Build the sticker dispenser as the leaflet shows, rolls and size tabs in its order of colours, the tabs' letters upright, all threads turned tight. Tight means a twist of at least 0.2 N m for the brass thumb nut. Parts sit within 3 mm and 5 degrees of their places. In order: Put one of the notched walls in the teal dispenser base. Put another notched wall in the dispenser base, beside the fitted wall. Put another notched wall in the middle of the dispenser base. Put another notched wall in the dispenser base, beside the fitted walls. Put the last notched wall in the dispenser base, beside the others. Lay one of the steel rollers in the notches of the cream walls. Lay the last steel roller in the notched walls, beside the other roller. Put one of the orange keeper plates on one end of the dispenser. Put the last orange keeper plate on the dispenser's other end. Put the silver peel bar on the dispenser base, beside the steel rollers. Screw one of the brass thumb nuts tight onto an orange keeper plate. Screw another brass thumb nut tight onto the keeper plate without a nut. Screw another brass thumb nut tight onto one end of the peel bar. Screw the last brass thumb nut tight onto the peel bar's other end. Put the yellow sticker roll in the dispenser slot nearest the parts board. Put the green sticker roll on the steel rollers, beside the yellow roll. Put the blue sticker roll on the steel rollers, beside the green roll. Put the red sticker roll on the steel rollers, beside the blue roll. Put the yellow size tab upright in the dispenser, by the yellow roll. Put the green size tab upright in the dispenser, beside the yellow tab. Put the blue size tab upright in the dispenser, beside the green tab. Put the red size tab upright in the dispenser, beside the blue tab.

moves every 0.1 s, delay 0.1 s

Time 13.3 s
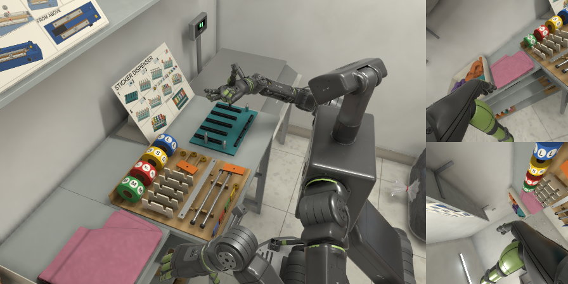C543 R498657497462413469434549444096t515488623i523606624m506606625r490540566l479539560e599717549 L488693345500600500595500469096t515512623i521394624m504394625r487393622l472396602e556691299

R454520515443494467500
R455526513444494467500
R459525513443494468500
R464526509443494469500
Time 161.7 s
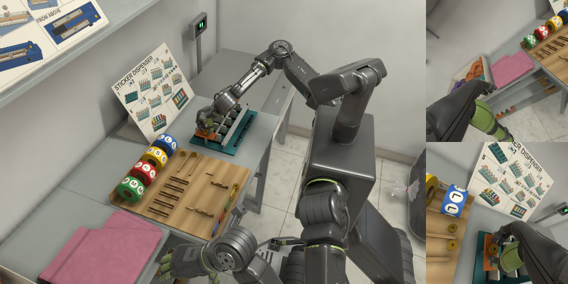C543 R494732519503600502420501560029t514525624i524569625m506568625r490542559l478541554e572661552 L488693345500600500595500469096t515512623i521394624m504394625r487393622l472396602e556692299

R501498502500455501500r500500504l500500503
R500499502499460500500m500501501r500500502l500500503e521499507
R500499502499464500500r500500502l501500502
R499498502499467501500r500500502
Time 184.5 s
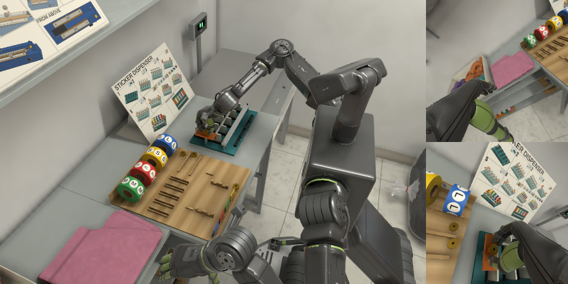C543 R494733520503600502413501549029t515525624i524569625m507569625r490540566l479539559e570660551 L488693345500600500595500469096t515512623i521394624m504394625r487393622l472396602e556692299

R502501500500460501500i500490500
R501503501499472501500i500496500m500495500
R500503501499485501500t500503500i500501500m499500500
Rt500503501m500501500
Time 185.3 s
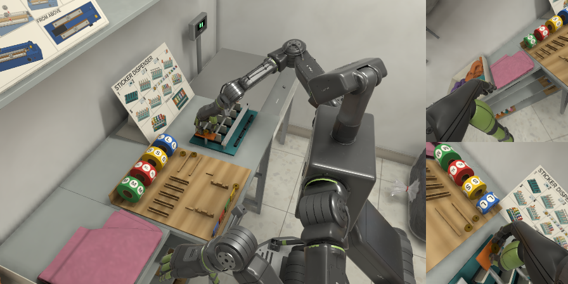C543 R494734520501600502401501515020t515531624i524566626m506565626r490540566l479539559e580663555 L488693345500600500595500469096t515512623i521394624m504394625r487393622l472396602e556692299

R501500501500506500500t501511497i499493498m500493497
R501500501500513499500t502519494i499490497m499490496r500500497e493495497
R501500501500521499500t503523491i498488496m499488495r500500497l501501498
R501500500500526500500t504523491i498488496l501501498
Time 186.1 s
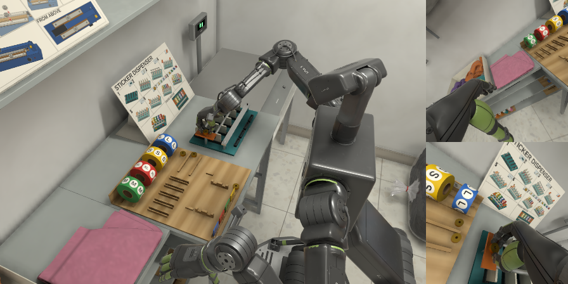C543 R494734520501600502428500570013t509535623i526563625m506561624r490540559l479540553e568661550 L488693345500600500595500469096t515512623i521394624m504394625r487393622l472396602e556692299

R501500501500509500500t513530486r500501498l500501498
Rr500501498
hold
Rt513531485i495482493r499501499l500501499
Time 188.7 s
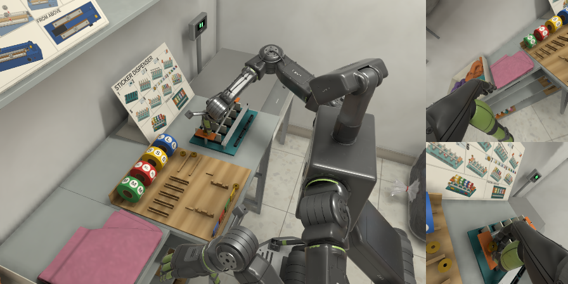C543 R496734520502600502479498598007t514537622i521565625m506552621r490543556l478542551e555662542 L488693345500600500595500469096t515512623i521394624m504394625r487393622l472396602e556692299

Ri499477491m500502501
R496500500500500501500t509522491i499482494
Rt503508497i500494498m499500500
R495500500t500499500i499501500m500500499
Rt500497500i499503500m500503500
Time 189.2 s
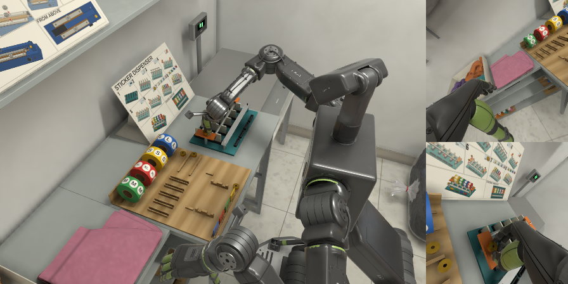C543 R495734520501600502480498598009t512536622i522566625m505553621r490543556l478542551e554662541 L488693345500600500595500469096t515512623i521394624m504394625r487393622l472396602e556692299

Rt501496500i499505500m501505500
Rt503488501i501510500m501516503r500500503l500498504
Rt504487502i502511500m501518503r500499503l500499503
Rt503488502i503509500m501518503r500498507l501498506
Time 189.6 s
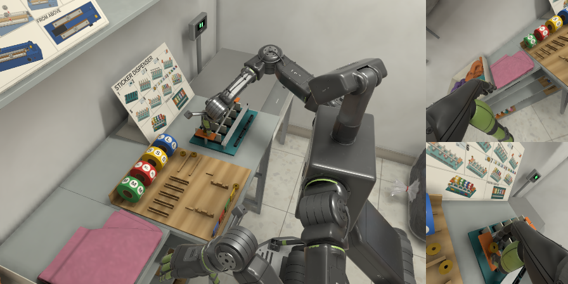C543 R494734520501600502480498598026t514527623i521574625m506564623r490542557l478541552e554662541 L488693345500600500595500469096t515512623i521394624m504394625r487393622l472396602e556692299

Rt501496501m500505501r500499504l500499502
Rt500501500i501497500m500499500r500499503l500500502
Ri500492500m500496500r500500502l500500502
hold
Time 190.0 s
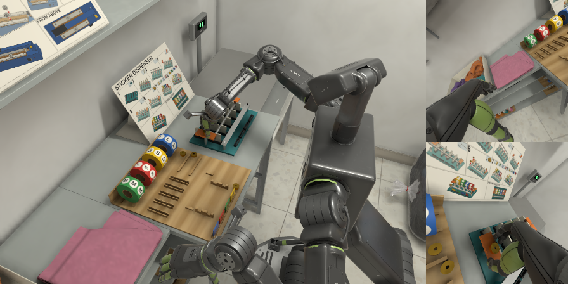C543 R494734520501600502479498598038t516522624i524578625m506572625r490541563l478540556e554662541 L488693345500600500595500469096t515512623i521394624m504394625r487393622l472396602e556692299

Ri500493500r500500502
Ri500496500r500500502l501500501
Ri500497500r500500502l501500501
R501499501500498500500t499502500i500497500m500498500l501499502
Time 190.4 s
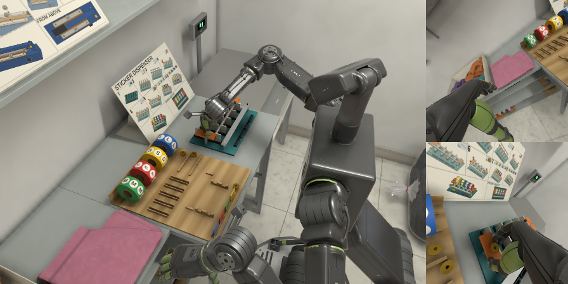C543 R494734520501600502479498598034t516522624i524570625m506572625r490541565l479540558e554662541 L488693345500600500595500469096t515512623i521394624m504394625r487393622l472396602e556692299

R500497501500489500500t500503500l500499501
R498495501500478500500t500508499i499497499m500496499r500500498l500500498e515493510
R499495502500464500500t501511498i499495499m500494499r500500497l501500497e527492517
R501496501500452500500t500499500i500501500m500500501r500500501l500500501e539497524
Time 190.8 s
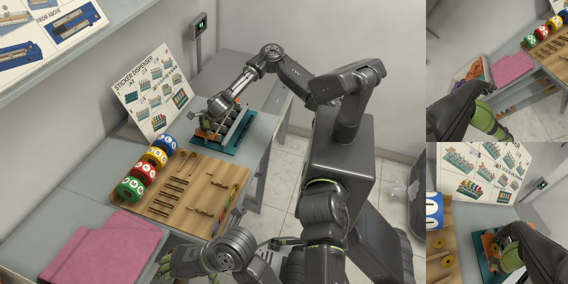C543 R493733520501600502448499586023t516529623i523566625m506567624r490541564l479539557e561660546 L488693345500600500595500469096t515512623i521394624m504394625r487393622l472396602e556692299

R503497501500448500500t499495501m500502501r500500502l500500502e544504525
R502499502500449500500t499495501i501498501m500496501
R501502501500458500500m500495500
R501503501500470501500i500495500m500495500
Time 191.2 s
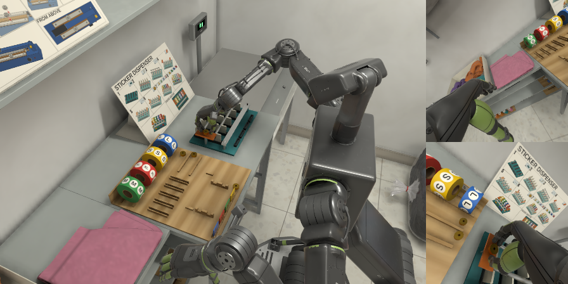C543 R494733520502600503404501529025t515525624i524566626m506565626r490541566l478539559e577662554 L488693345500600500595500469096t515512623i521394624m504394625r487393622l472396602e556692299

R501503501499484501500t500501500i500499499m500499499
Rt500505499i499497499m500498499e504498501
Rt501509498i499495498m500496498r500500497l500500498
Rt501511497i499494498m500494498l501500497
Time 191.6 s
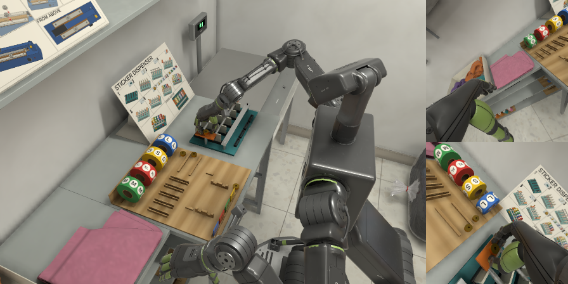C543 R494734520501600502401501515022t515527624i524565625m506564625r490541566l478539559e580662555 L488693345500600500595500469096t515512623i521394624m504394625r487393622l472396602e556692299

Rt501508498r500500497
R502499500500501500500t501509498i499493499m500494498r500500497l501501497
R502499500500506500500t502518494i498488497m499490496r500500497
R502499500500513499500t502523491i498485495m499487494r500500497l500500498
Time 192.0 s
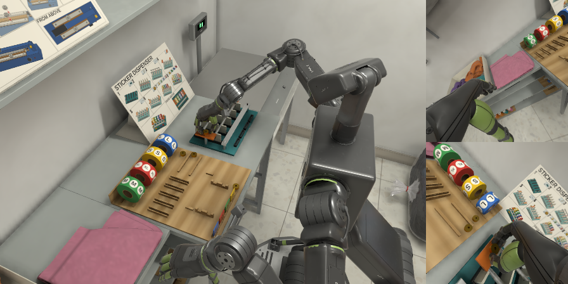C543 R494734520501600502401501517017t515531623i524564625m507563625r490541562l479540556e579663555 L488693345500600500595500469096t515512623i521394624m504394625r487393622l472396602e556692299

R501500500500521499500r500500497l500500498
R501500500500527500500t504523491i497484495m499485494l500500498
R502500501500530500500r500501497l500501498
R502500501500529500500t508524491i497486495l500501498e477497489
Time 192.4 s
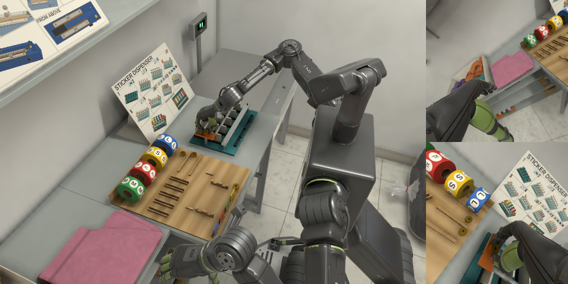C543 R494734520501600502415500552015t510533622i524562625m506563625r490541558l479540553e572662552 L488693345500600500595500469096t515512623i521394624m504394625r487393622l472396602e556692299

R502500501500524500500
R502500500500517500500t511524491m500488494r500501499l500501499
R502500500500510500500
Rt514523491i497485494r499501499
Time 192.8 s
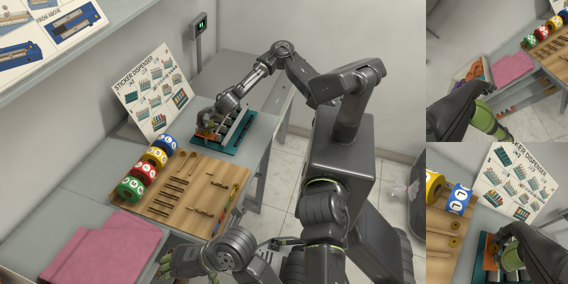C543 R494734520501600502431499572013t508533622i525562625m505561625r490542556l478541551e566662549 L488693345500600500595500469096t515512623i521394624m504394625r487393622l472396602e556692299

R502499501500501499500
hold
Rt514524490i495484494r500501500
hold
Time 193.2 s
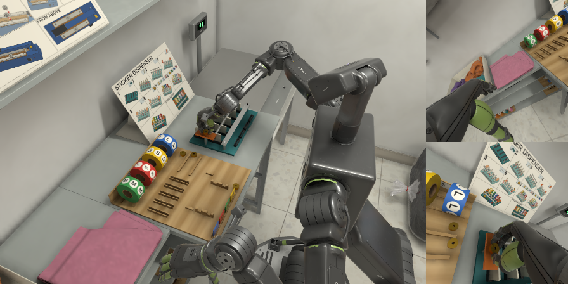C543 R494734520501600502432500573013t511533623i526562625m505560624r490542556l478542551e566662549 L488693345500600500595500469096t515512623i521394624m504394625r487393622l472396602e556692299

R501500501500501500500
R502500502500505500500t507524490
R503500502500509500500
R503500502500513500500
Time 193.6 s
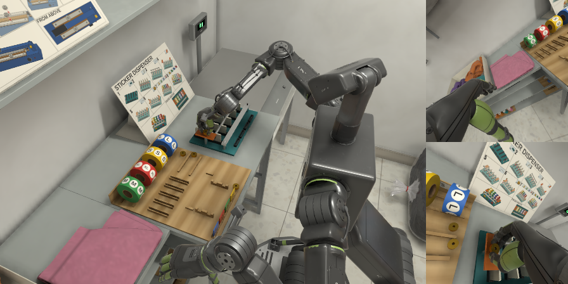C543 R494734520501600502434499576014t516533623i524562625m505561625r490543556l478542551e564662548 L488693344500600500595500469096t515512623i521394624m504394625r487393622l472396602e556692299

R503500502500516500500e487497491
R503500502500515500500
R503500502500511499500
R503500502500507499500
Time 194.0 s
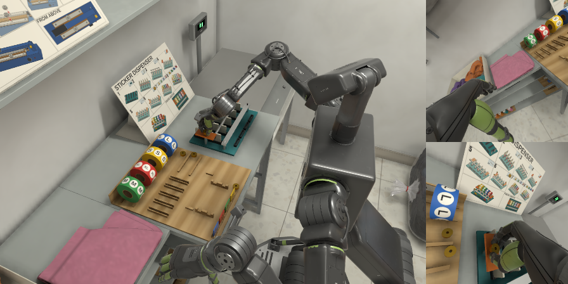C543 R493734520501600502451499587014t515533623i524562625m505561625r490543556l478542551e560661546 L488693344500600500595500469096t515512623i521394624m504394625r487393622l472396602e556692299

hold
hold
Rt506518494i497488496m501489496
Rt502506499i499496499m500496499
Rt500499500i500501500m500501500
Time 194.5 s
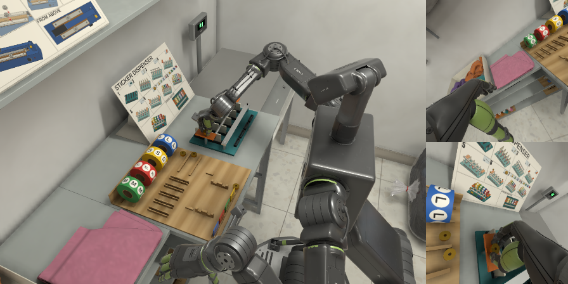C543 R494734520501600502453499588015t514532623i525563625m505562625r490543556l478542551e560661545 L488693345500600500595500469096t515512623i521394624m504394625r487393622l472396602e556692299

Rt500497500i500503500m499503500
Rt500496500i500504500m499506500
Rt500493500i499505499m500507500r500498503l501498502
Rt500495501i499504500m501505500r500497504l501498505
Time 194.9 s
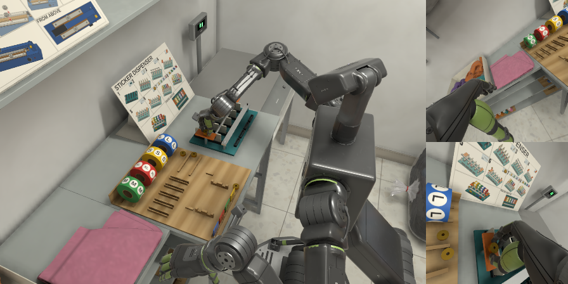C543 R494734520502600502454499589023t515529623i525567625m504566625r490543556l478542551e560661545 L488693345500600500595500469096t515512623i521394624m504394625r487393622l472396602e556692299

Ri499502500r500498506l500499504
R501497500t500498500m501502500l500499503
R501488500t500499500r500500502l500500502
R502479497r500500502
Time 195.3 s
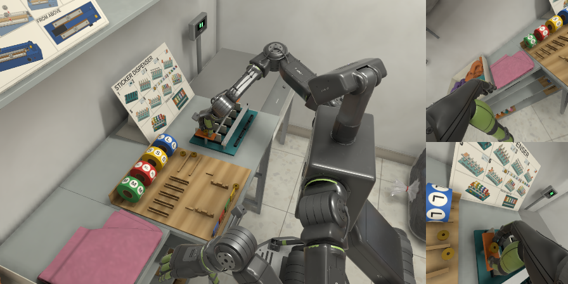C543 R494732520501600502454499589031t514524624i524570625m506570625r490540562l478539556e560660545 L488693345500600500595500469096t515512623i521394624m504394625r487393622l472396602e556692299

R510480483500498500500r500500502l501500502
R517488467500497500500r500500502
R521500459500497500500r500500502l500500502e485494487
R522509456500497500500r500500502l500500502e479497483
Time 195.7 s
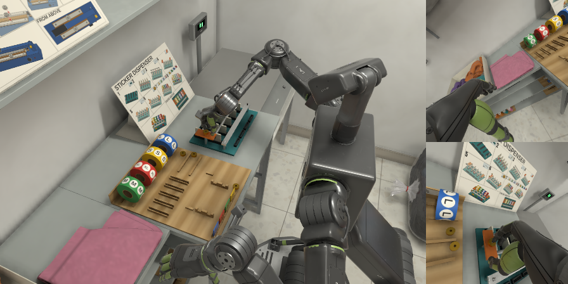C543 R500727507501600502451499587032t514523624i524570625m506571625r490540565l479539558e557657542 L488693345500600500595500469096t515512623i521394624m504394625r487393622l472396602e556692299

R523512455499497499500
R523512455499497499500
R523513455500497499500
R523513455500497499500
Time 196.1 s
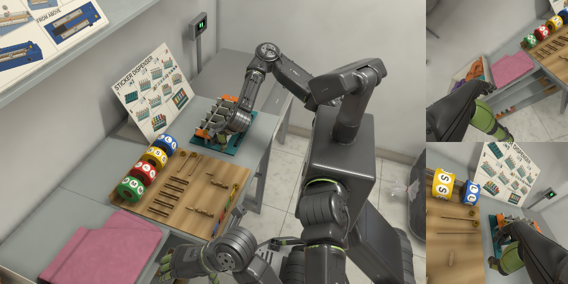C543 R510732487501600502447499585032t514523624i524570625m506571625r490540566l479539560e545659532 L488693345500600500595500469096t515512623i521394624m504394625r487393622l472396602e556692299

R523513455499497500500e471508464
R522512456499497500500
R522512456500497499500
R520512460500497499500
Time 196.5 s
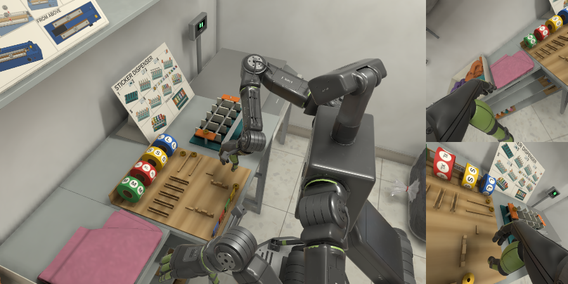C543 R518737469501600502443499582032t514523624i524570625m506571625r490540566l479539560e533663515 L488693345500600500595500469096t515512623i521394624m504394625r487393622l472396602e556692299

R515514472
R508515487499499500500
R503510496
R501504499
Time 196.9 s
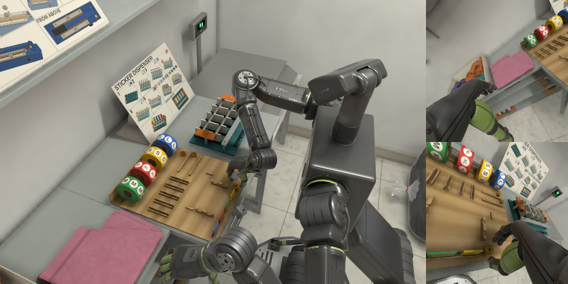C543 R523744458501600501441499581032t514523624i524570625m506571625r490540566l479539560e528669506 L488693345500600500595500469096t515512623i521394624m504394625r487393622l472396602e556692299

hold
hold
hold
hold
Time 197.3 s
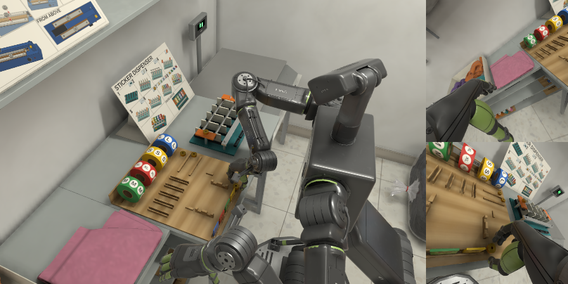C543 R523744457501600501441499581032t514523624i524570625m506571625r490540566l479539560e528669506 L488693345500600500595500469096t515512623i521394624m504394625r487393622l472396602e556692299

hold
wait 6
R499503502500500501500
R498508502
R499509501
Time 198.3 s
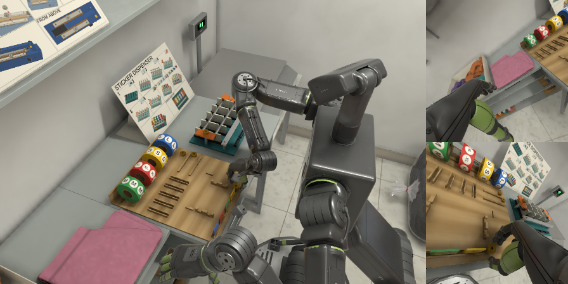C543 R522746458500600501441499581032t514523624i524570625m506571625r490540566l479539560e528670506 L488693345500600500595500469096t515512623i521394624m504394625r487393622l472396602e556692299

R499507501
R500504501
hold
hold
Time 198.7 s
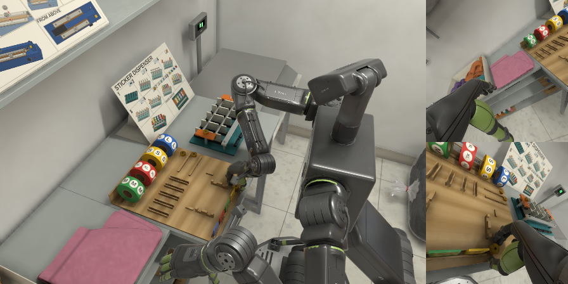C543 R522748458500600501441499581032t514523624i524570625m506571625r490540566l479539560e528672506 L488693345500600500595500469096t515512623i521394624m504394625r487393622l472396602e556692299

Rt501504500i500495500m500496500
hold
Ri500495500m500496500
Rt500503500i500495500m500496500
Rt500503500i500495500m500496500
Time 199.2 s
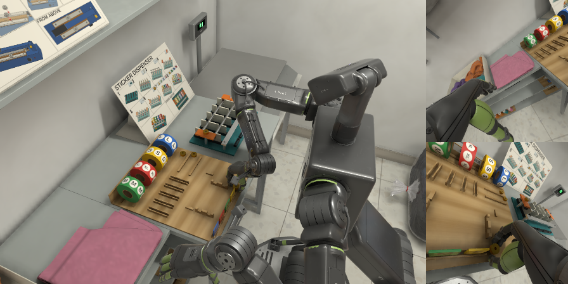C543 R522748458500600501441499581024t515527624i524565625m506566625r490540566l479539560e528672506 L488693345500600500595500469096t515512623i521394624m504394625r487393622l472396602e556692299

Ri500495500m501496500
Rt500498500i500499499m501496500
Rm500495500
Rt500504499i499497499m500500499r500500499l500500499
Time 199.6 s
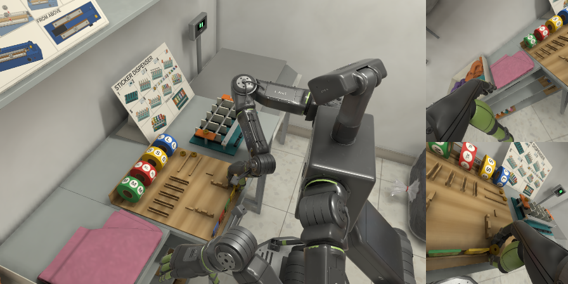C543 R522748458500600501441499581020t515526624i524562625m507561625r490540566l479539560e528672506 L488693345500600500595500469096t515512623i521394624m504394625r487393622l472396602e556692299

Rt501510498i499495499m500500499r500500497l500500497
Rt501507499i500497500m500501500l501500497
Rt501505500r500500497
Rr500500497l500501498
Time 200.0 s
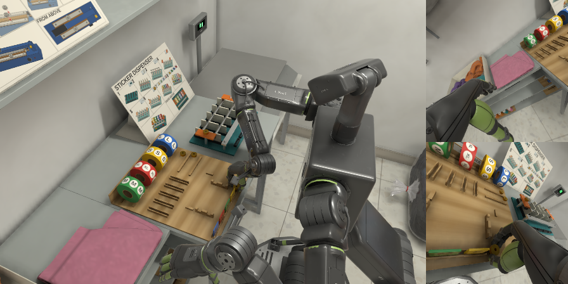C543 R522748458500600501441499581018t515529624i524562625m506563625r490540563l479539557e528672506 L488693345500600500595500469096t515512623i521394624m504394625r487393622l472396602e556692299

Rt501505499i499496499m500498499
Rr500501498l500501498
Rt501507498i499495499m500497499r500501498l500501498
hold
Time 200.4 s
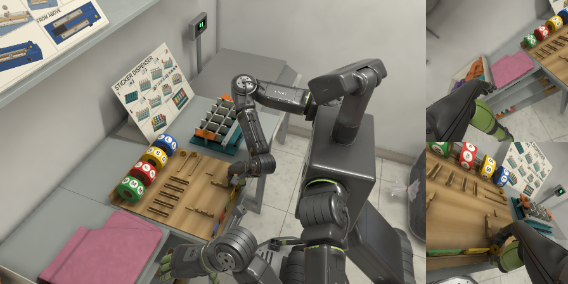C543 R522748458500600501441499581018t515529624i524561626m506562625r490541560l478541554e528672506 L488693345500600500595500469096t515512623i521394624m504394625r487393622l472396602e556692299

Rr500501498
R500500500i499495498l500500499
Rt501508498
Rr500501499
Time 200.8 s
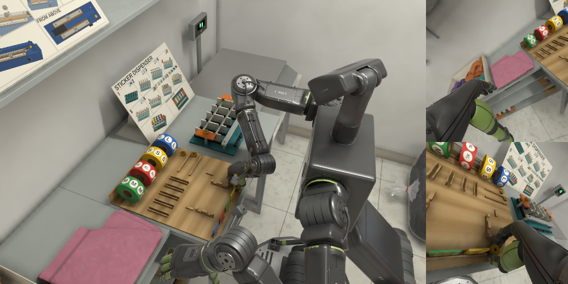C543 R522748458500600501441499581017t515529624i524561625m506562625r490542558l478541553e528672505 L488693345500600500595500469096t515512623i521394624m504394625r487393622l472396602e556692299

Ri499495499m500497499l501500499
hold
R500494501i499494499r500500499
R501483502500499501500t501509498
R500475512500495500500r499501498l500501499e508478514
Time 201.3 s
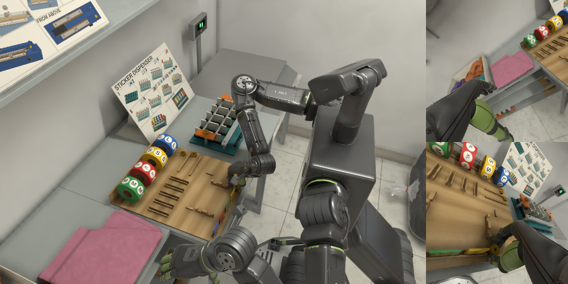C543 R522746458500600501441499581017t515529624i524561626m506562625r490542558l479541552e528670506 L488693345500600500595500469096t515512623i521394624m504394625r487393622l472396602e556692299

R497475527500489500500e518472534
R496481541500484500500m500496499e529475550
R495489550500481499500e542481562
R495493552500480499500e553487564
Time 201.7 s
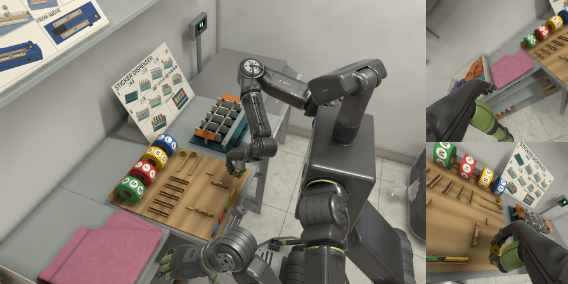C543 R520737471500600501427499568016t515530624i524559625m507563626r490543556l478542551e541659527 L488693345500600500595500469096t515512623i521394624m504394625r487393622l472396602e556691299

R495495551500479500500e562492559
R496494551500479501500m499494497e573497556
R497493553500479501500
R499493553500479500500e586521540
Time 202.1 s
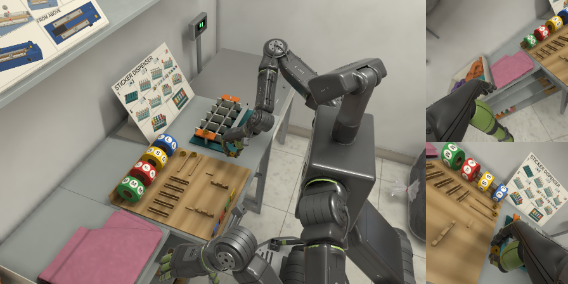C543 R519735494501600501409501542016t515530624i524558625m506562625r489543556l478542551e573658552 L488693345500600500595500469096t515512623i521394624m504394625r487393622l472396602e556692299

R500493554500478500500e586531529
R501494554500478501500e577528515
R501494553500479501500
R501493552501479501500
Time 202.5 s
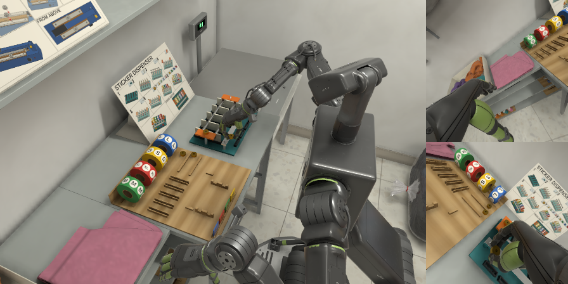C543 R519733518502600501401502510016t516530624i524558625m506562625r489543556l478542551e606670560 L488693345500600500595500469096t515512623i521394624m504394625r487393622l472396602e556692299

R500493551501479501500m500496499
R500494552501480500500
R501494553501479500500
R502495553501478500500
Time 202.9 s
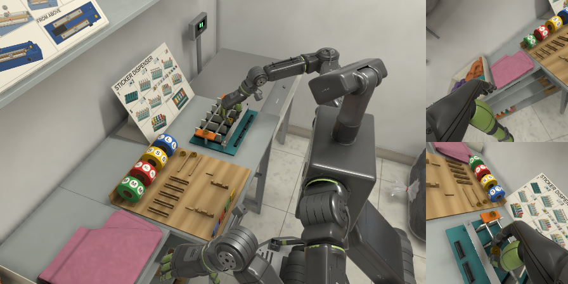C543 R520731540503600501402503479016t516530624i524558625m506562626r489543556l478542551e616674559 L488693345500600500595500469096t515512623i521394624m504394625r487393622l472396602e556692299

R501495552501478500500
R500495552501478500500
R500495553500478500500e471488502
R501495552500478500500
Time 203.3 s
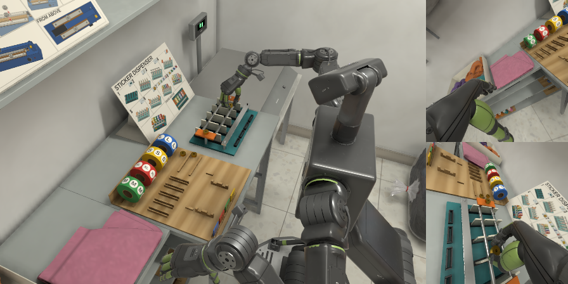C543 R522729566503600500417503444016t516530624i524558625m506562626r489543556l478542551e608671560 L488692345500600500595500469096t515512623i521394624m504394625r487393622l472396602e556692299

R501496547501480500500
R500501538501484500500
R500509523501490500500
R500513510
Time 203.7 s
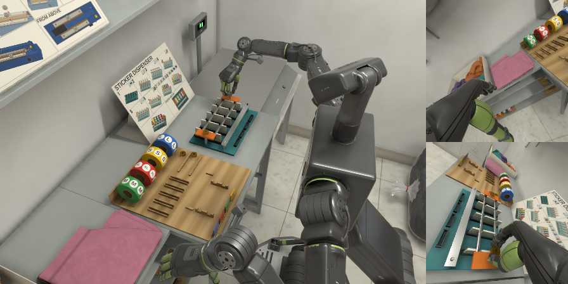C543 R522729582503600500433502426016t516530624i524558625m506562626r489543556l478542551e593670559 L488693345500600500595500469096t515512623i521394624m504394625r487393622l472396602e556692299

R501507503
R501501501501500500500t499508498m500495498
hold
hold
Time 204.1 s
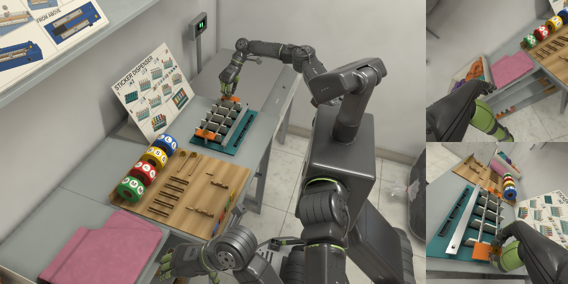C543 R522731583503600501433502426016t515530624i524558625m506563626r489543556l478542551e592671559 L488693345500600500595500469096t515512623i521394624m504394625r487393622l472396602e556692299

hold
hold
R500499499
hold
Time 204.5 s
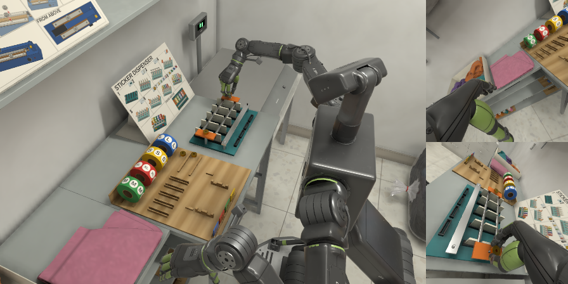C543 R522731583503600501433503426016t515530624i524558625m506563626r489543556l478542551e592671559 L488693345500600500595500469096t515512623i521394624m504394625r487393622l472396602e556692299

R500499499
hold
hold
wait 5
R503499499500499502500
